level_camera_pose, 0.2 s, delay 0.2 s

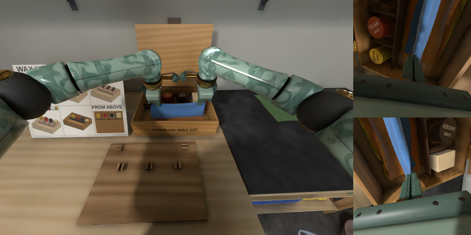R 106 324 465, 0 95 32, -1 -32 95, 2. L -85 330 463, 0 94 33, 1 33 -94, 2. Base. Head 0 42. Camera 437, 0 67 74, 100 0 0
R526581366500595532499468595002 L479582366500594533501533406002 B500500500 E500500

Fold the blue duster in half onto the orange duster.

R526586361500595530499470595000 L479587361500595531501531405000
